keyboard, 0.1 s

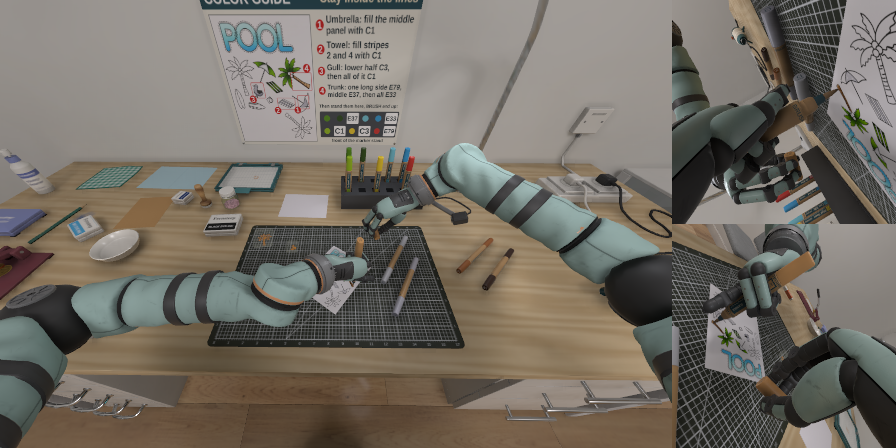R 87 360 351, -29 95 11, -92 -25 -28, 7, tips 13 28 105, 20 48 105, 5 47 105. L 39 366 302, 16 36 92, -99 1 17, 0, tips 55 -80 66, 19 -39 47, 4 -38 44. Base. Head 0 23. Camera 430, 0 69 72, 100 0 0

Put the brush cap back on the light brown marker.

R> x7 L> a1 w1
